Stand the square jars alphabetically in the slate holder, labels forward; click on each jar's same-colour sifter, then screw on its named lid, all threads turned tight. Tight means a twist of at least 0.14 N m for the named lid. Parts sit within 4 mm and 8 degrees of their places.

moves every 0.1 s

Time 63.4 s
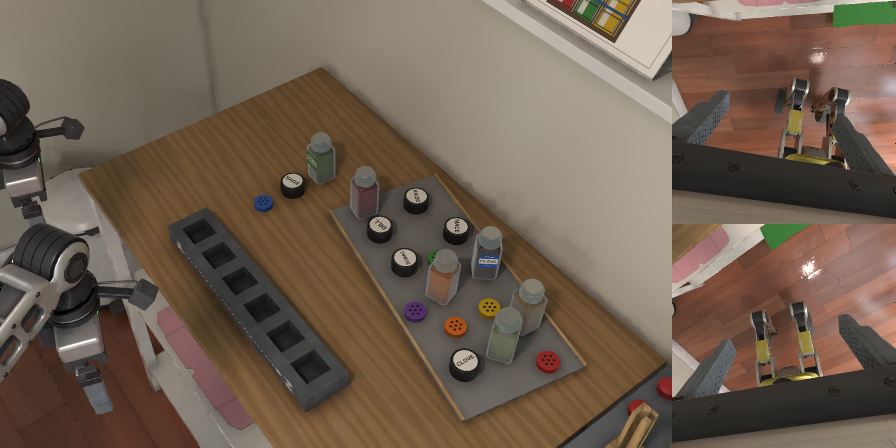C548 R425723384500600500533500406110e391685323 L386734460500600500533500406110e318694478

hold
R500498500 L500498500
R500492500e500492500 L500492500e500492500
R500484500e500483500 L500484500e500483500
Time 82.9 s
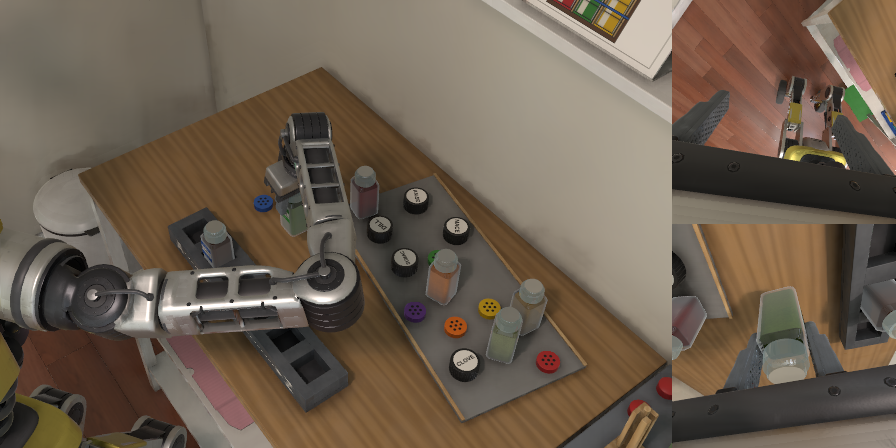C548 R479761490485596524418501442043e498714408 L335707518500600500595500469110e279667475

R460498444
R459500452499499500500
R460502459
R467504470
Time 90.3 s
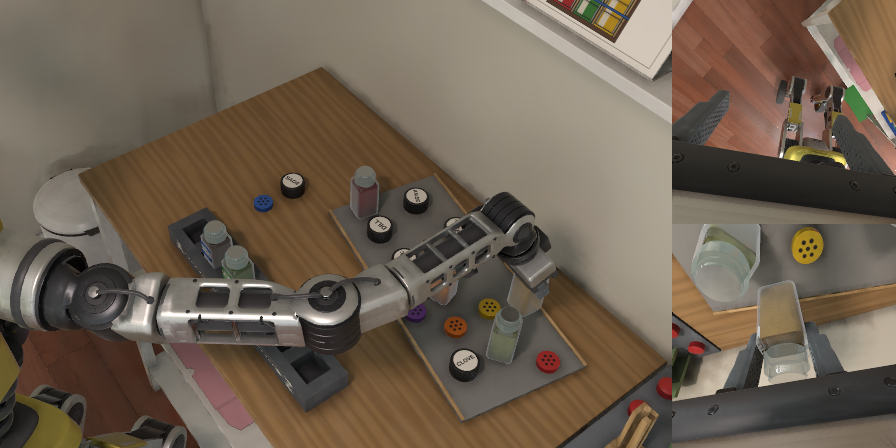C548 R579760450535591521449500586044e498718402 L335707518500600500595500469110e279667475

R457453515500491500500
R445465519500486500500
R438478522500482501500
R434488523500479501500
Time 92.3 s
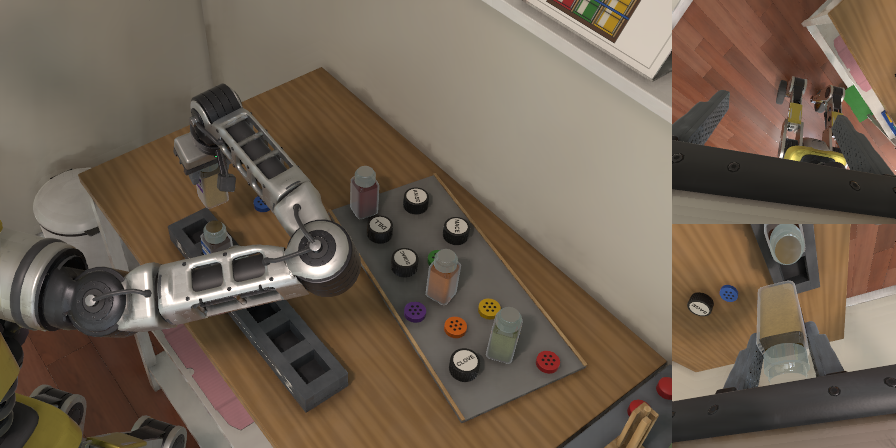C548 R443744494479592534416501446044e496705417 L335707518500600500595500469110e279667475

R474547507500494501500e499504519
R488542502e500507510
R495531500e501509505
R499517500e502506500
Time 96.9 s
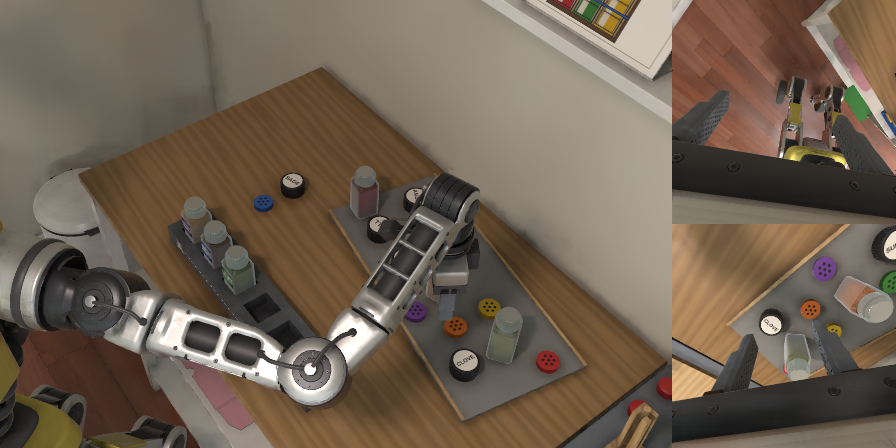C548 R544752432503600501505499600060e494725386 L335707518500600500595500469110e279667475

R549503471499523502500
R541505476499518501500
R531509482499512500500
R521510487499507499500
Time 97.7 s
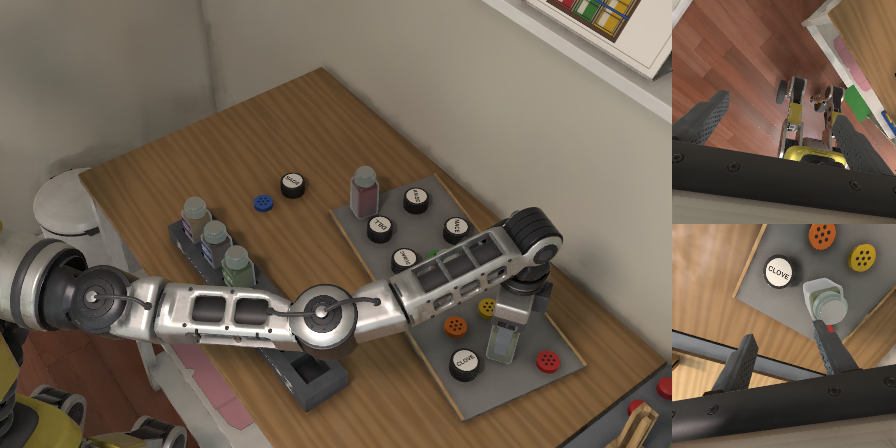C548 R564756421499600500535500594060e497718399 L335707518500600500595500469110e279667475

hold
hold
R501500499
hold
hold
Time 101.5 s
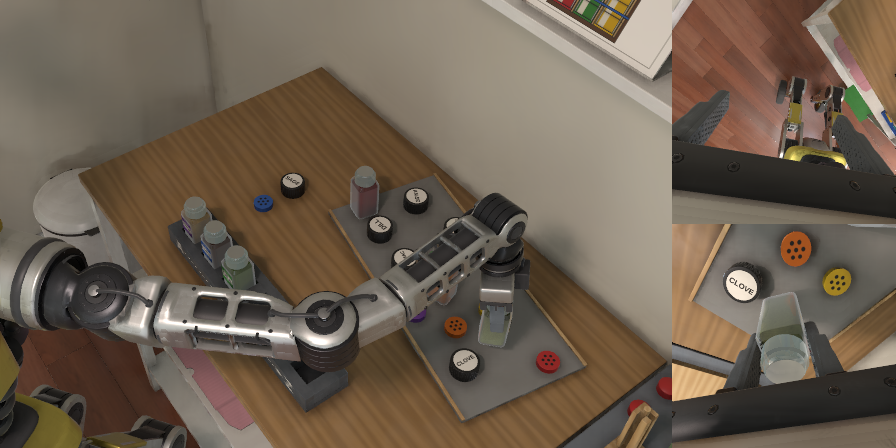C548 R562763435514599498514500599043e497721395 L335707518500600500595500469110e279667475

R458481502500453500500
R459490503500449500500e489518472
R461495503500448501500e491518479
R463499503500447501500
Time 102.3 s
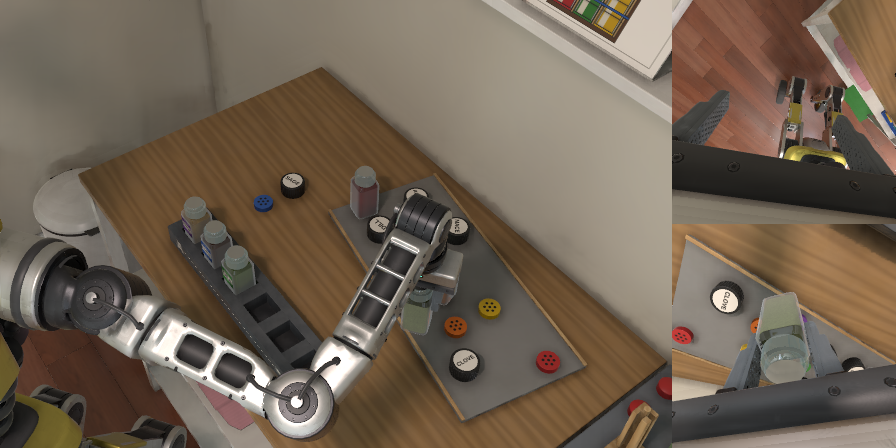C548 R532757437505599513405500532043e489731376 L335707518500600500595500469110e279667475

R467502501500448501500e494494488
R467501501500448500500e495489489
R467501500500448500500e495491490
R467501500500449501500e496491492
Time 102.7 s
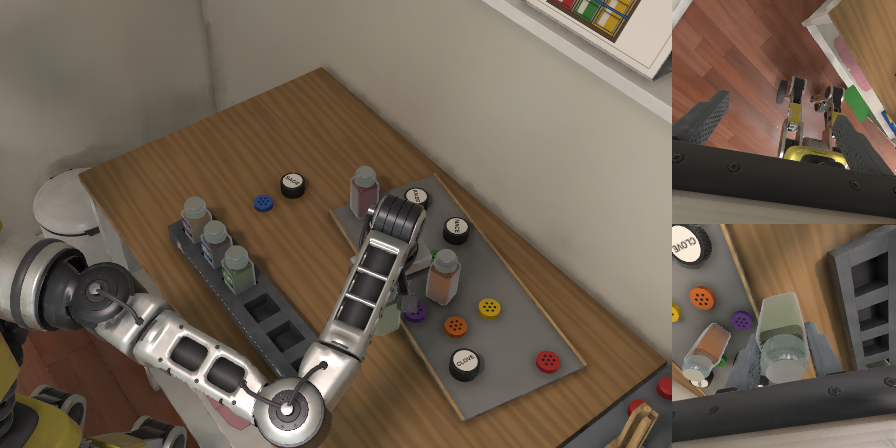C548 R517758437494599512414501449043e487729371 L335707518500600500595500469110e279667475

R467501500500449501500e497487493
R466501499500449500500e498489496
R465501499500448500500e499492497
R463502500500448501500e500493499
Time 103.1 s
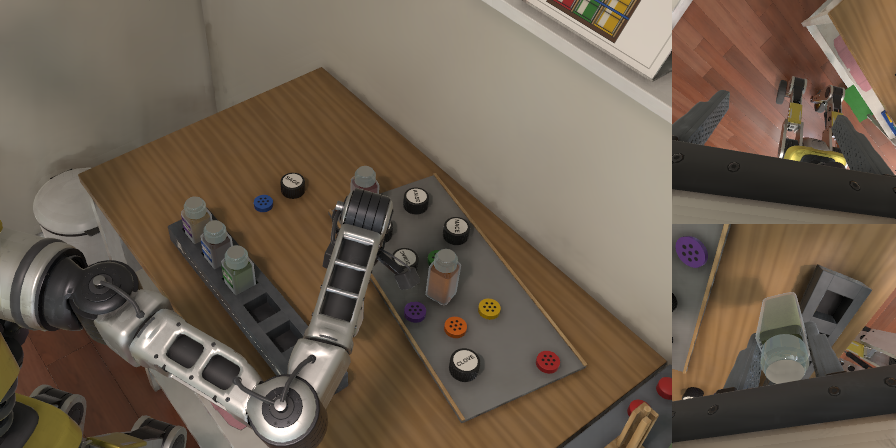C548 R502759436487599504473500404043e486724369 L335707518500600500595500469110e279667475

R462503499500449501500e500491499 Le500500500
R461503499500453500500
R462505499500459500500
R468507500500468500500
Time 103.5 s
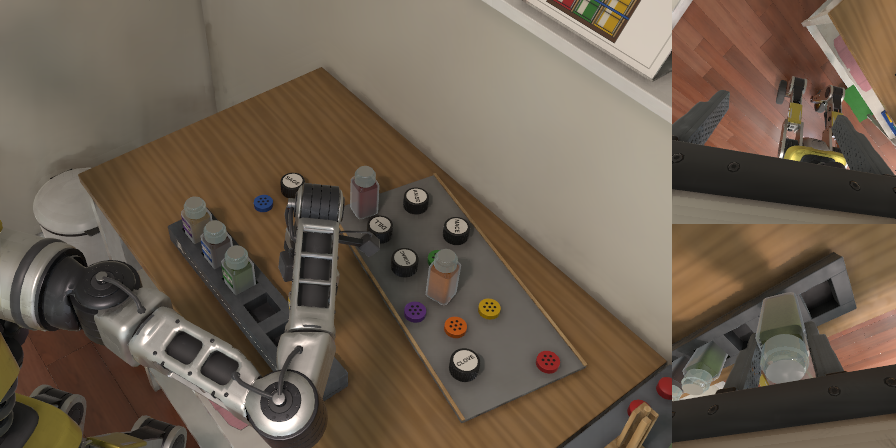C548 R486760436488599495541500409043e486722369 L335707518500600500595500469110e279667475

R475508500500478501500
R486505500500489501500
hold
hold
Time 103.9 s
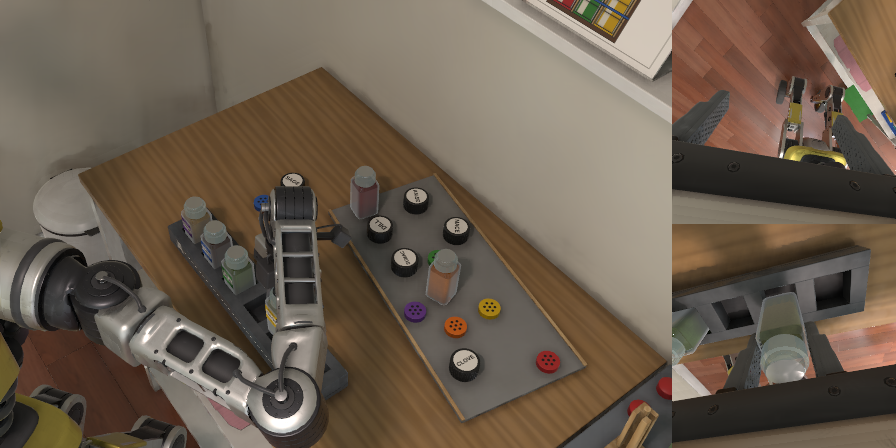C548 R479763436489599492559500419043e486722370 L335707518500600500595500469110e279667475

hold
R500505501500500500500
R500511501
R500515501
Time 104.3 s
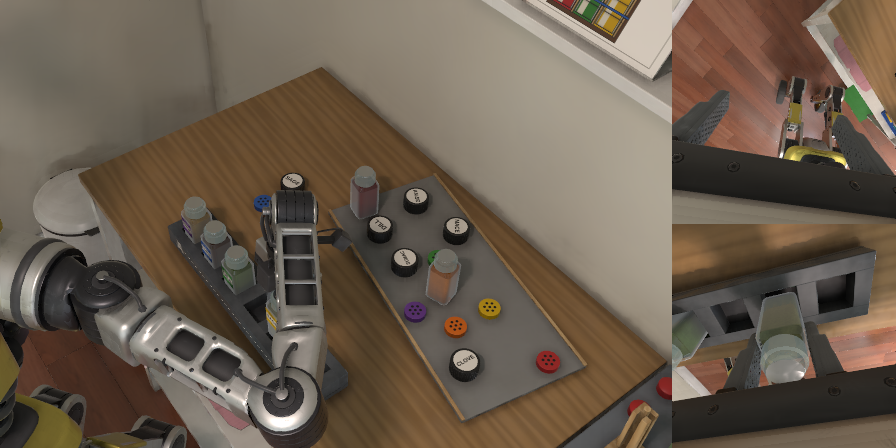C548 R479766436488599492559500419043e486722369 L335707518500600500595500469110e279667475

R500515500
R500516500
R500517500
R500514500
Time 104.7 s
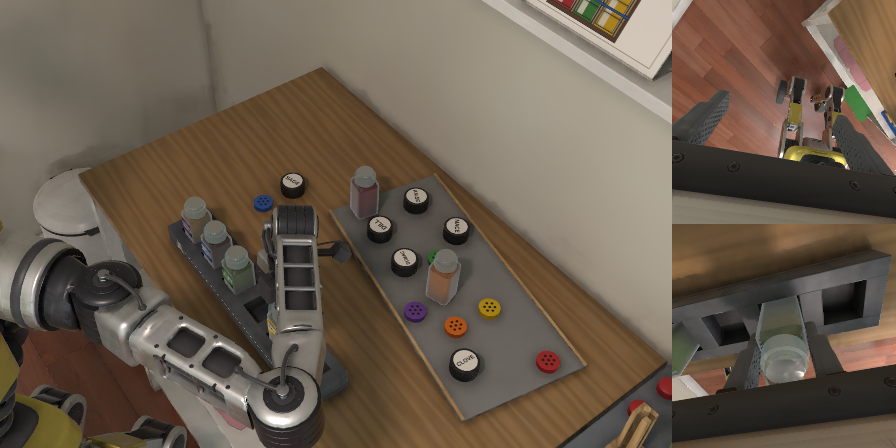C548 R479773436488599492559500419043e486721369 L335707518500600500595500469110e279667475

R500508500
R500503500
hold
hold
R500501500500500500511
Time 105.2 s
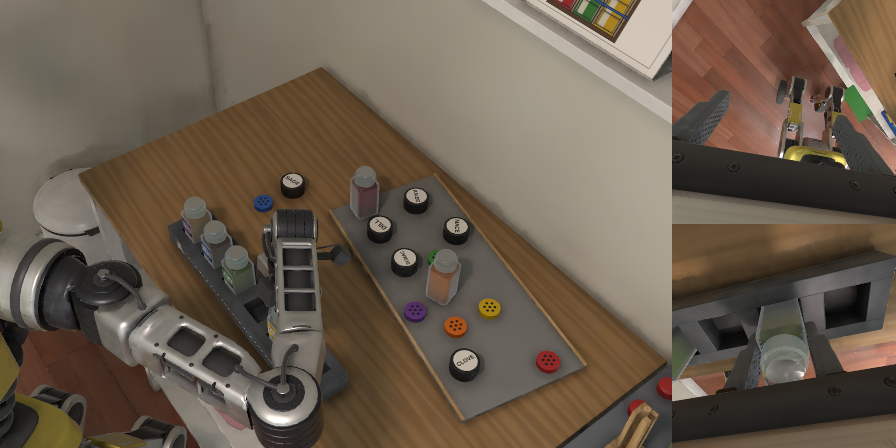C548 R479775436489599492559500419043e486721369 L335707518500600500595500469110e279667475

hold
hold
hold
R500494500
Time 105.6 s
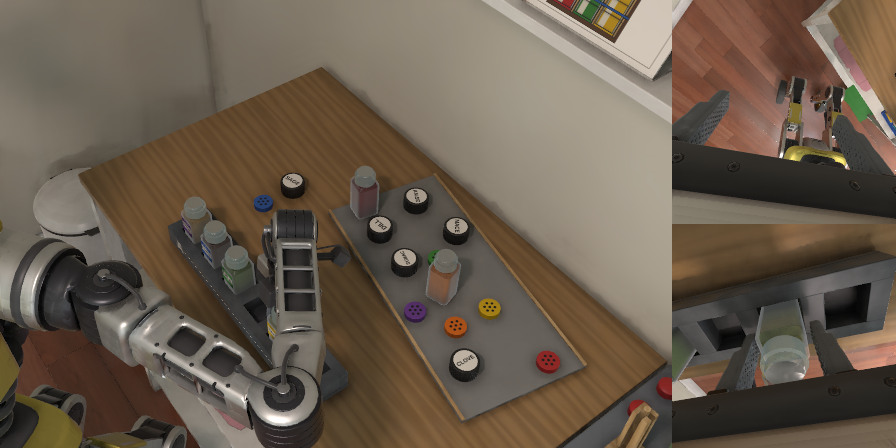C548 R479775436489599492559500419054e486721369 L335707518500600500595500469110e279667475

R500483500
R503470501500502500500e503506504
R508459504500504499500
R522460510501512498500
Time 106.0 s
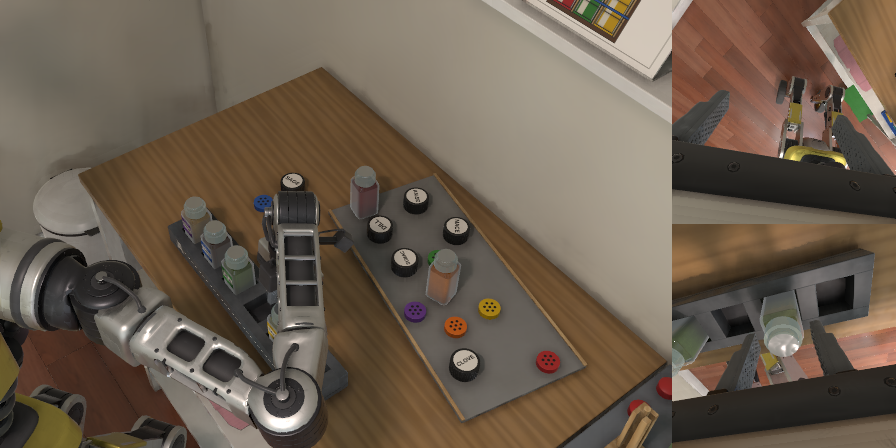C548 R480763437489599493557500418054e487722370 L335707518500600500595500469110e279667475

R539470517502525496500
R549482521502537493500
R552492522502543491500
R550497521501546491506
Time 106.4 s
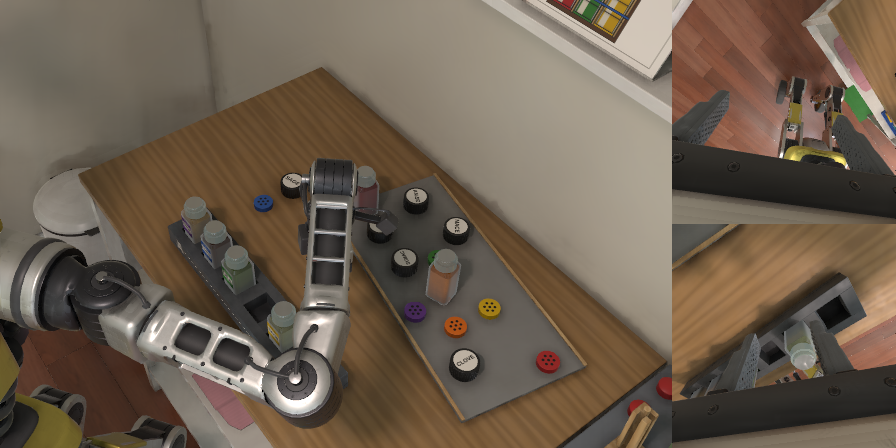C548 R496754444494600498520500402054e491721378 L335707518500600500595500469110e279667475

R548499519499547490500
R547500517497547490500
R547499516496547491500
R547499516495548491500
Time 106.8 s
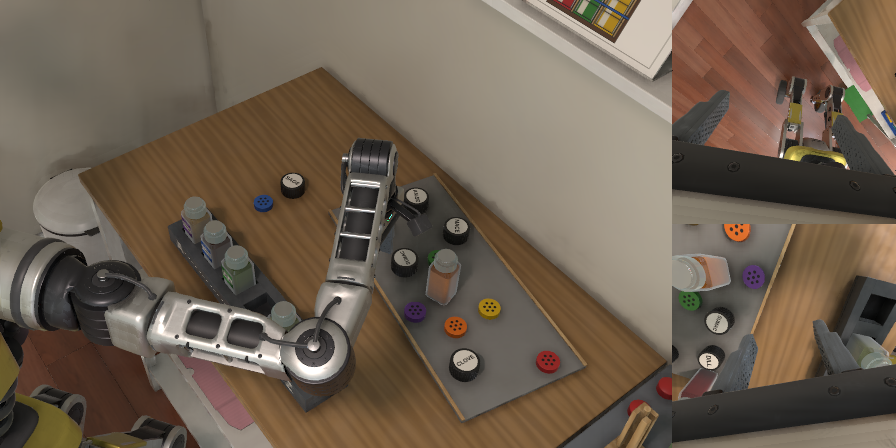C548 R516753452506600496454499411060e496721390 L335707518500600500595500469110e279667475

R548499517493548492500
R546500517493543494500e507495552 Le500500500
R542501516494535495500e503490551
R538500514494528496500e498489550
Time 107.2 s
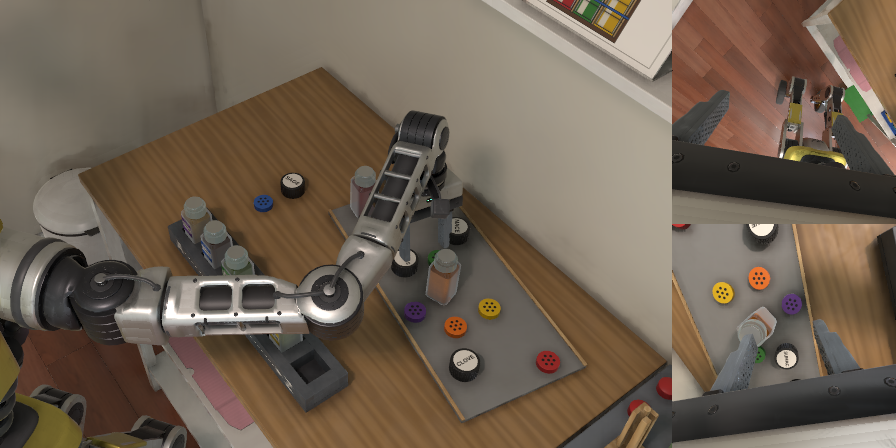C548 R538753460507598480407499463060e499720411 L335707518500600500595500469110e279667475

R530505511495520497500
R521508508497512498500
R511506503499505498500
hold
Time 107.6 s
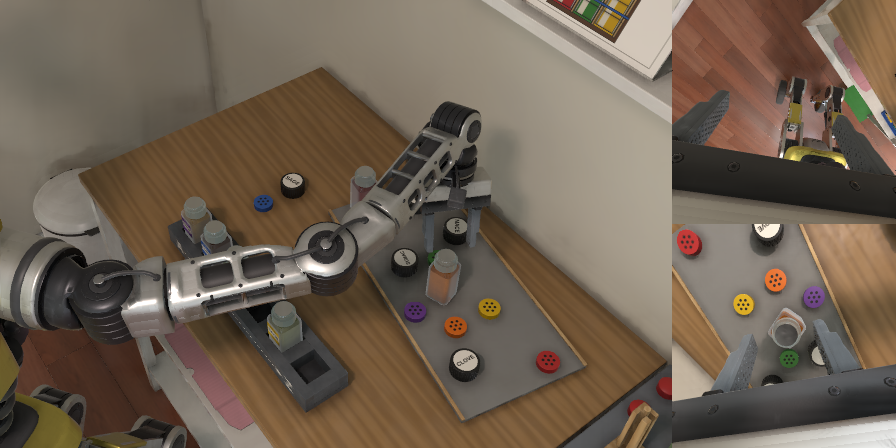C548 R547755463503597475401499483060e497718425 L335707518500600500595500469110e279667475

R501501500500500499500
R501501500
hold
R500500500500502500500
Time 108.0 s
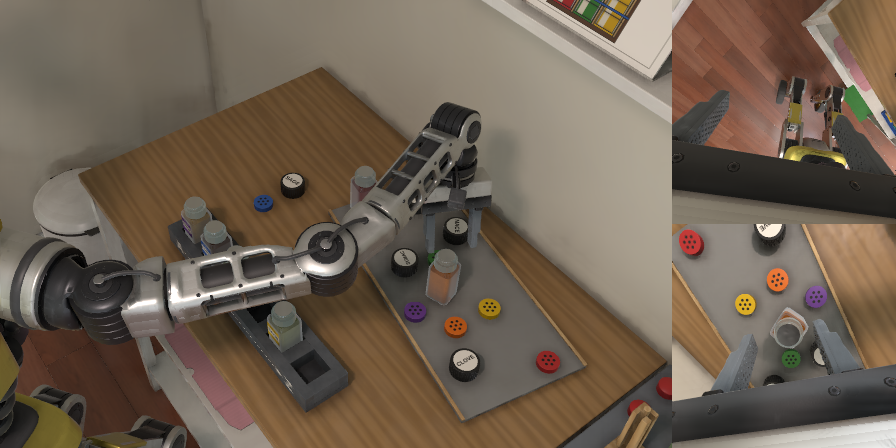C548 R547755463504597475401500483060e497718425 L335707518500600500595500469110e279667475

R499502501503509500500
R499503502506518500500
R499505502509527500500
R499505503511534499500
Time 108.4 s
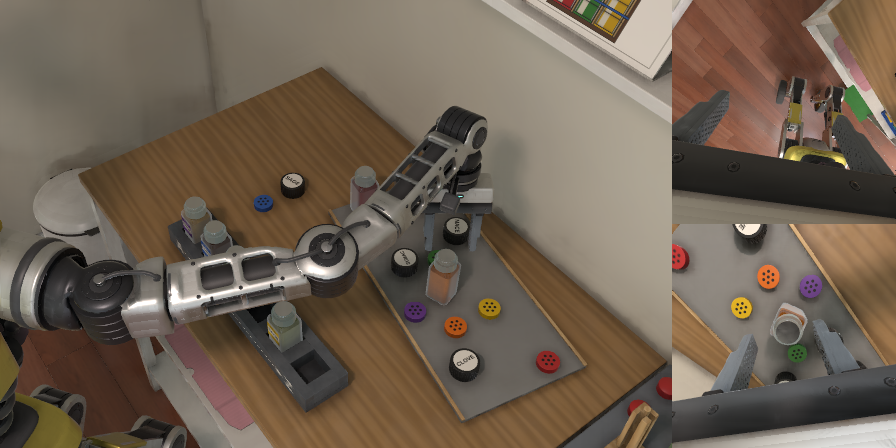C548 R547757464499598482400500508060e497718424 L335707518500600500595500469110e279667475

R500505503511536497500
R500504502510534496500
R500504502508528496500
R501503501506520497500
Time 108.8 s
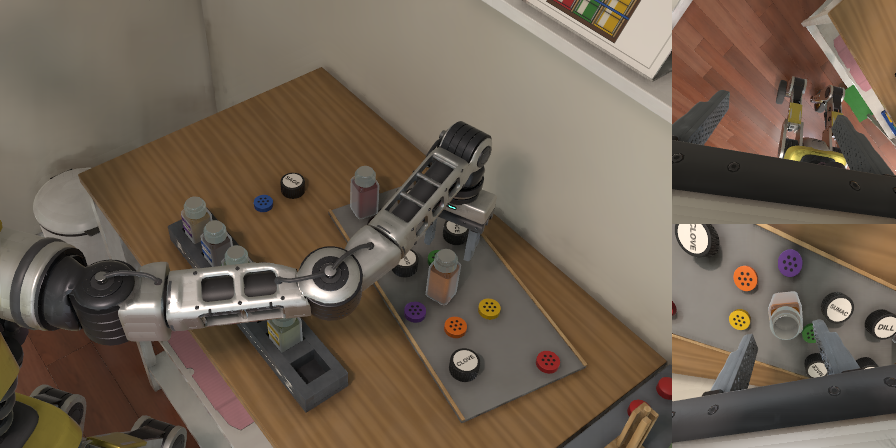C548 R547758465499600497415500553060e498721416 L335707518500600500595500469110e279667475

R501502501503510499500
hold
hold
hold
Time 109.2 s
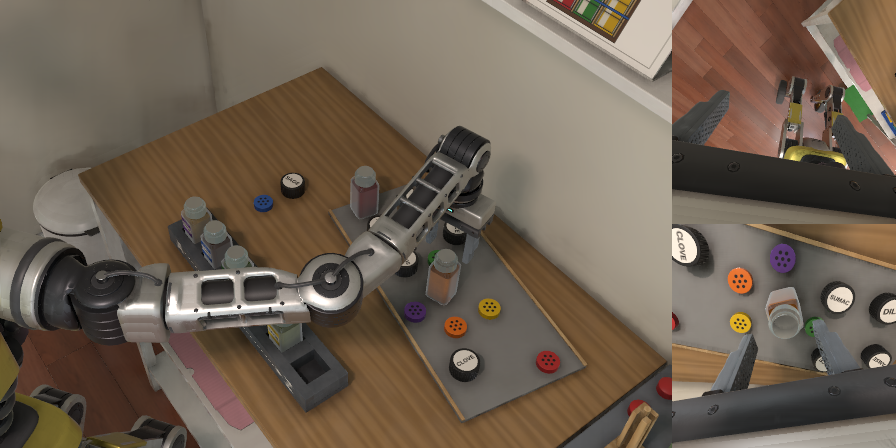C548 R547759465500600500421500561060e499721414 L335707518500600500595500469110e279667475

R499511500
R498522500500499499500
R499533499
R500536500
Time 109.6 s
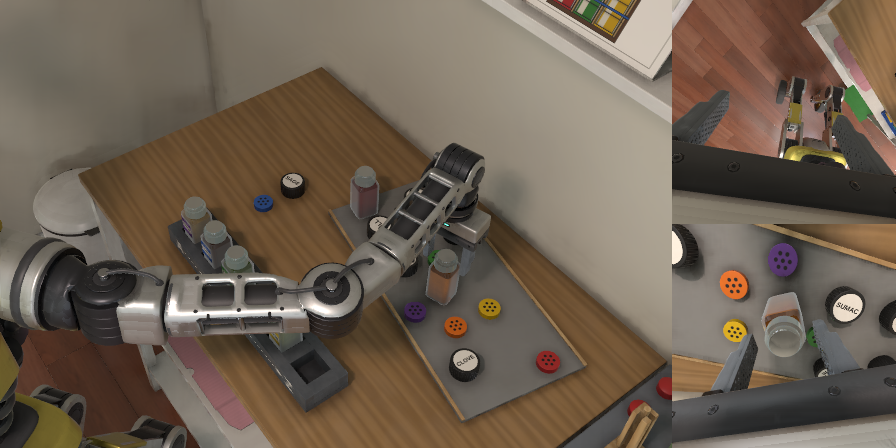C548 R547769465500600500420500560060e499724412 L335707518500600500595500469110e279667475

R500528500
R500516500500500500460
R500506500500500500460
R500501500500500500460
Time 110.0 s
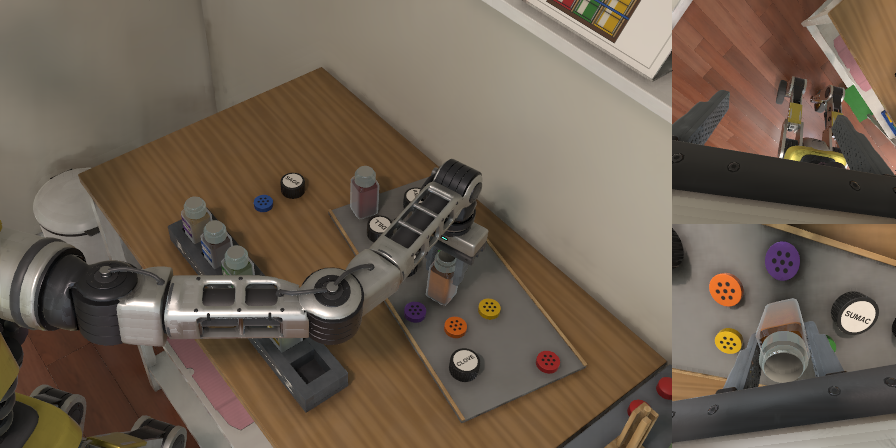C548 R546775465500600500420500560043e499726411 L335707518500600500595500469110e279667475

R500500500500500500490
R500500500500500500490
R500500500500500500490
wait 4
R494490499500496500500
R485480497500491500500
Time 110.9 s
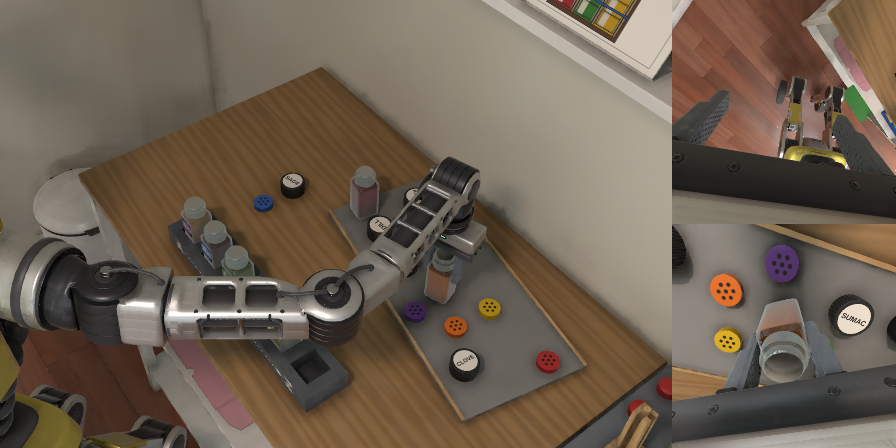C548 R545773465501600500418501557043e499725410 L335707518500600500595500469110e279667475

R471474495500479500500
R460475493500467501500
R454478492500457501500
R453482492500452501500
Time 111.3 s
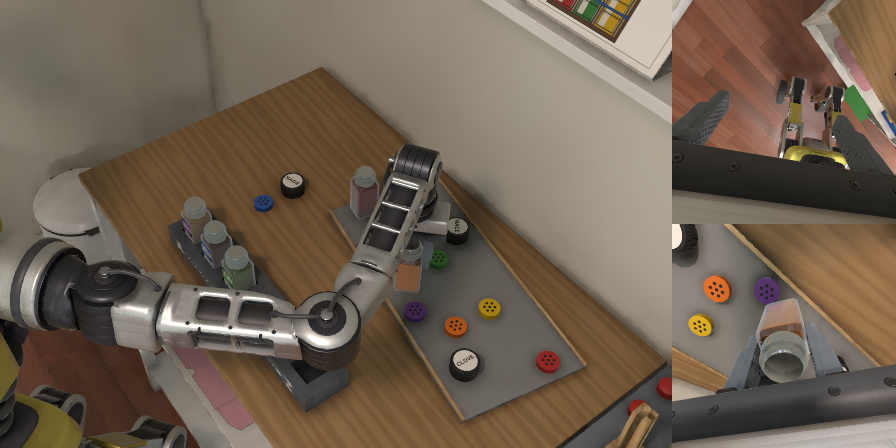C548 R528763462501600500400501509043e498723399 L335707518500600500595500469110e279667475

R455485492500450501500
R458487493499449501500
R460489493499449501500
R461489493500449501500
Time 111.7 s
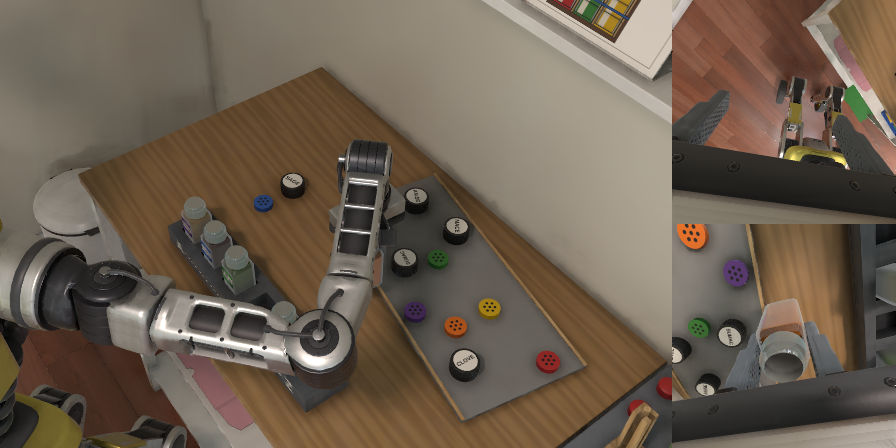C548 R510758458501600500421501439043e496721391 L335707518500600500595500469110e279667475

R461489493500449501500
R460489494500449501500
R459489494500449501500
R458490493500449500500e500502497
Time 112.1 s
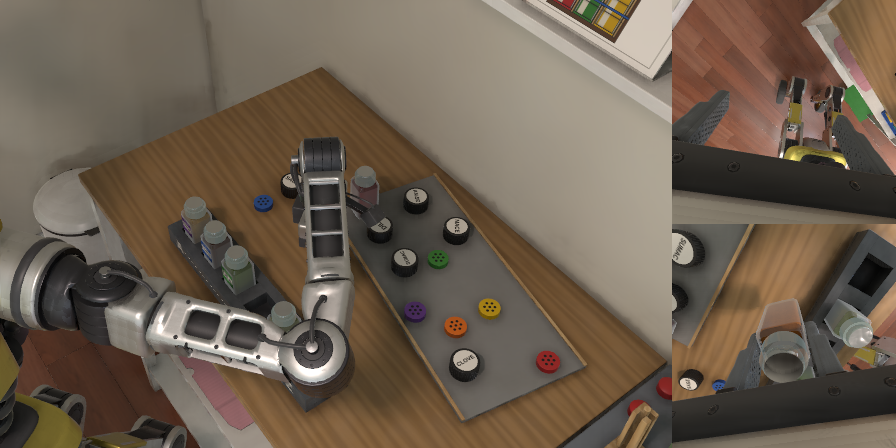C548 R495754456500600500474500403043e495720387 L335707518500600500595500469110e279667475

R456492492499449500500
R453497492499451501500
R454508492500457501500
R458519493500466501500
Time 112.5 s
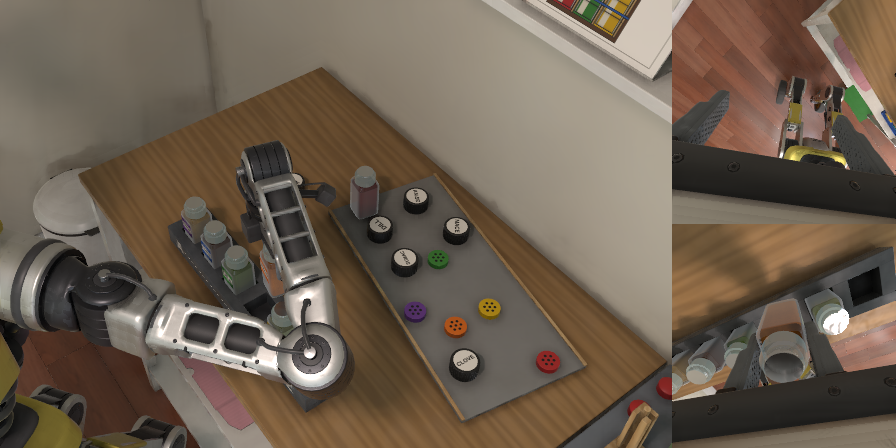C548 R474755452501600500548500412043e494721386 L335707518500600500595500469110e279668475

R472524495499480501500
R486523498500491501500
R496515500
R499505500
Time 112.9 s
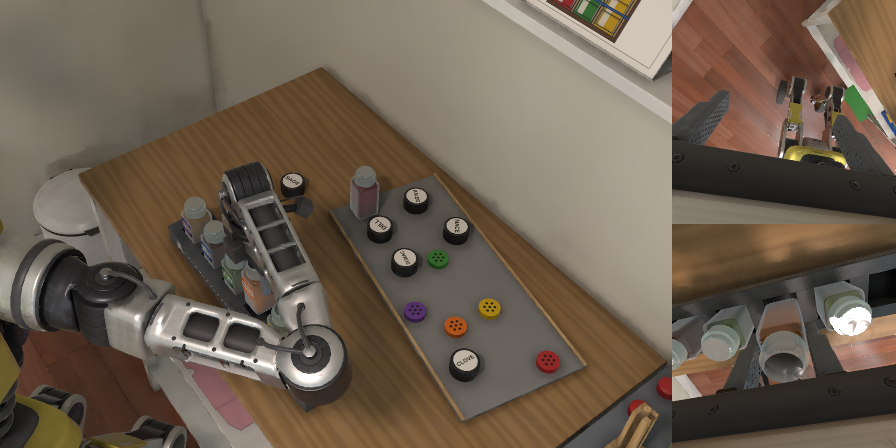C548 R469763451500600500559500419043e494721385 L335707518500600500595500469110e279668475

R500500501500500500500
hold
R500500500
R499504500
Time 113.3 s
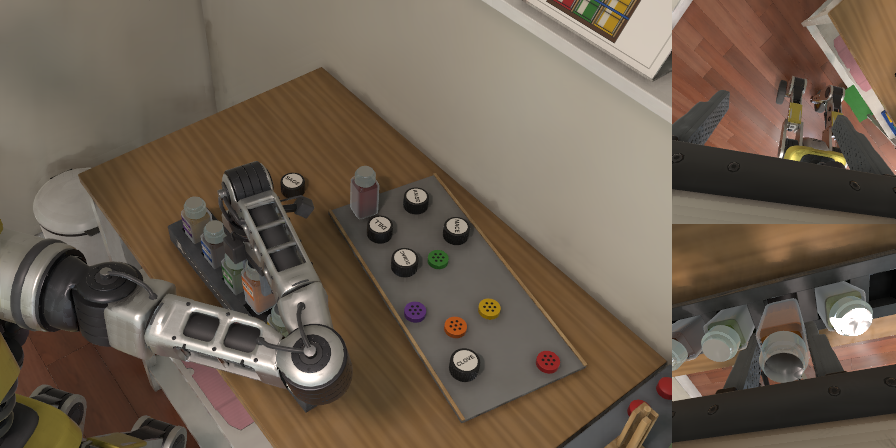C548 R469763451500600500559500419043e494721385 L335707518500600500595500469110e279668475

R499510501
R500514501
R500515500
R500516500
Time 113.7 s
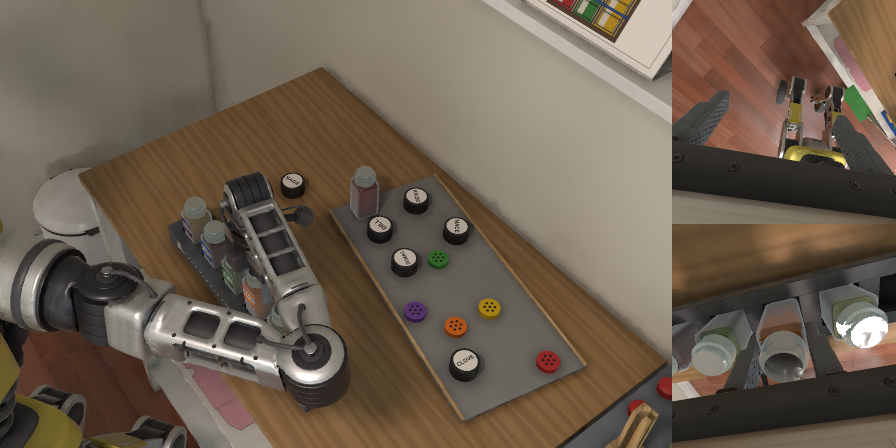C548 R469768451500600500559500419043e494721384 L335707518500600500595500469110e279668475

R500516500
R500513500
R500509500
hold
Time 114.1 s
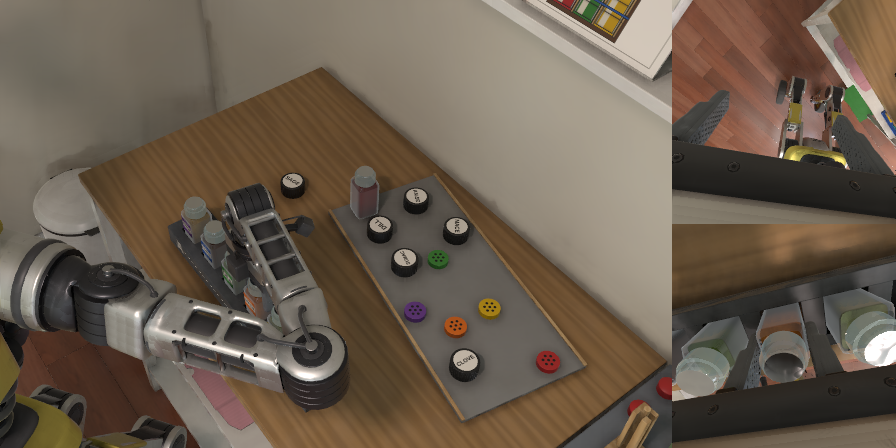C548 R469774451500600500559500419043e494721384 L335707518500600500595500469110e279668475

hold
hold
R500501500500500500511
hold
hold
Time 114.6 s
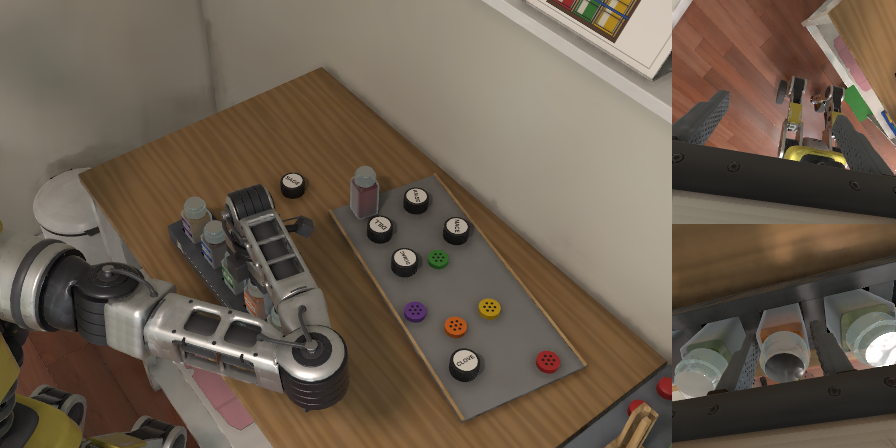C548 R469775451500600500559500419054e494721384 L335707518500600500595500469110e279668475

hold
R499493500
R499480500
R503466504500502500500
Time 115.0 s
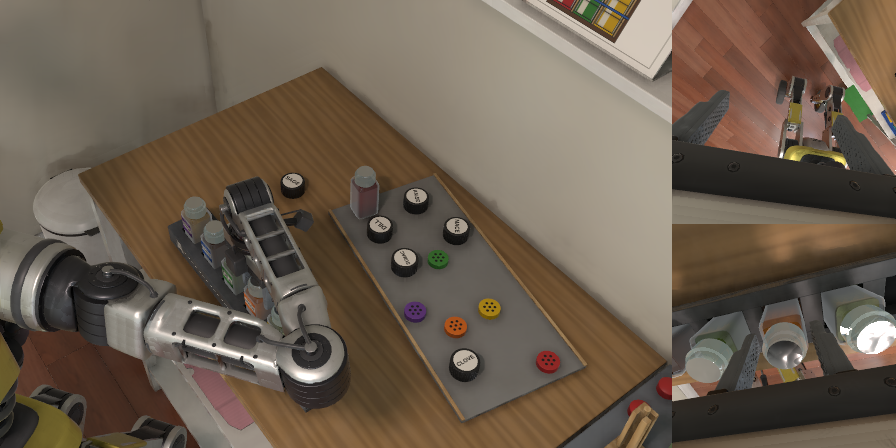C548 R468771451500600500559500419054e494721384 L335707518500600500595500469110e279668475

R508456512500505500500
R517458525500513500500
R529470541500525500500
R537484552499536500500
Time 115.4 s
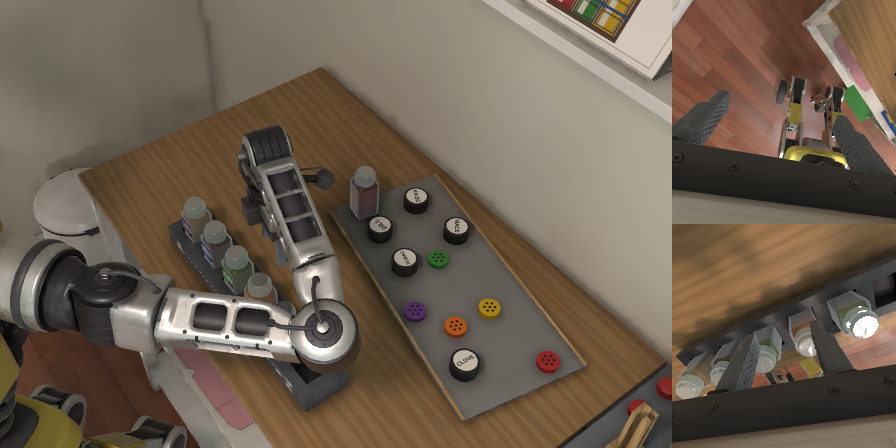C548 R478754464500600500535500406054e497722396 L335707518500600500595500469110e279668475

R540492557500545500500
R541495558500550499506e502503553
R541496557500552499500e498497552
R539497556500551499500e494487549 Le499500500
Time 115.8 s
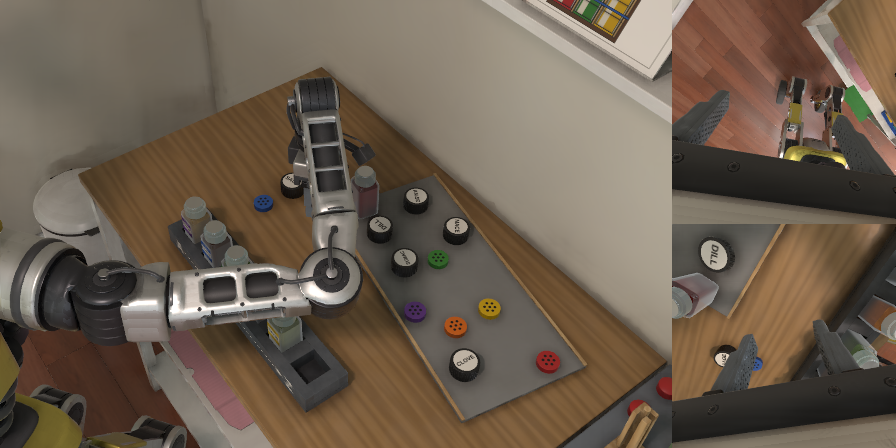C548 R492751486499600499473499404060e498724419 L335707518500600500595500469110e279667475

R539497555501548499500e490483549
R537497551501542498500
R533500545501533498500
R529504539500526498500
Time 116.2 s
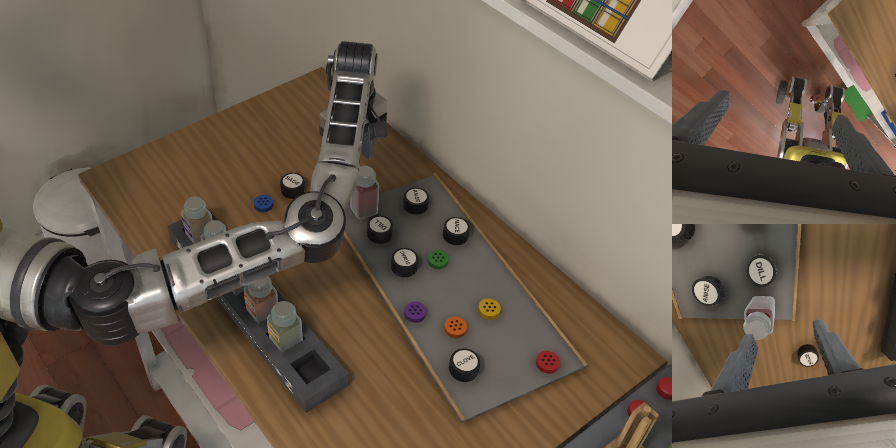C548 R509751509499600500420499440060e492718440 L335707518500600500595500469110e279667475

R522511529500517499500
R514517519501510499500
R508514509
hold
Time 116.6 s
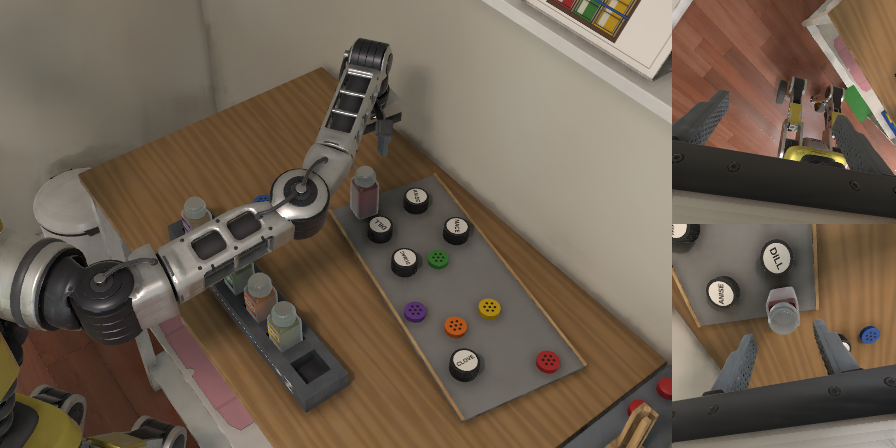C548 R513756516499600500413499450060e486717451 L335707518500600500595500469110e279667475

R501501500500500499500
hold
R501502500
R501515500500504500500
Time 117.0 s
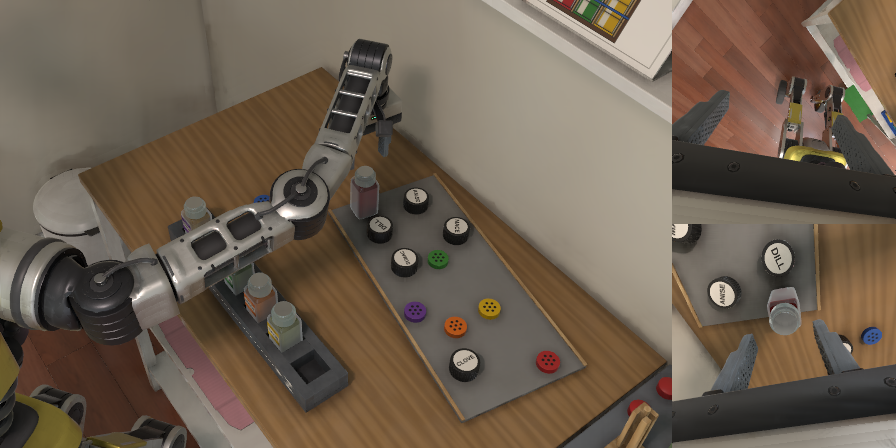C548 R514756516500600500413500451060e486718451 L335707518500600500595500469110e279667475

R500532500500507499500
R500542500500506499500
R500541500500502500500
R500529500
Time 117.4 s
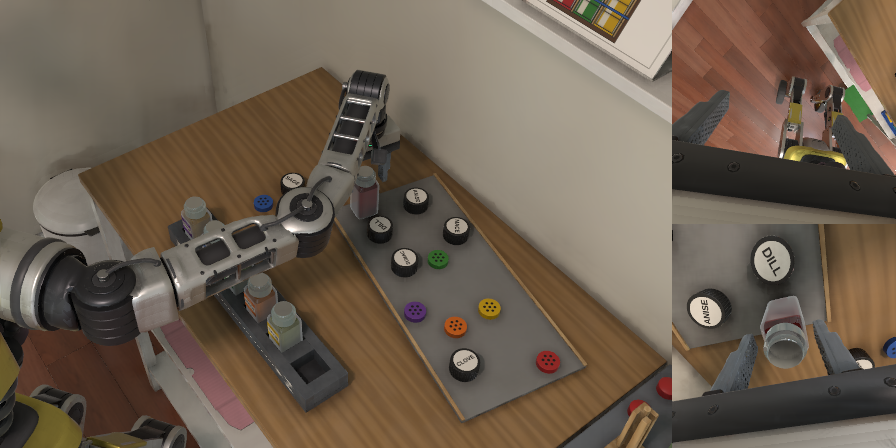C548 R514771516501600499410500457060e488725449 L335707518500600500595500469110e279667475

R500516500500500500460
R500506500500500500460
R500502500500500500460
R500501500500500500490
R500501500500500500490
